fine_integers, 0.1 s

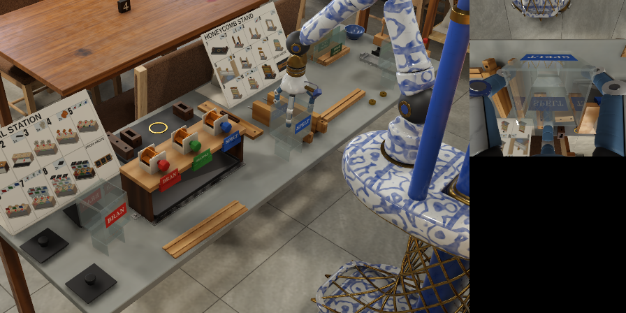R 447 65 209, 1 -1 -100, 50 87 0, 106, tips 0 -62 147, 55 33 147, -49 29 147. Base. Camera -552 1428 1342, 53 -58 -62, -73 -68 1
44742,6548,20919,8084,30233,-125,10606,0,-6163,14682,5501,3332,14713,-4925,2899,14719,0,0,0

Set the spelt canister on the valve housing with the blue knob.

45472,9291,25696,8092,30255,-128,9131,0,-3634,14509,2494,841,14413,-2159,1192,14312,4,2,0
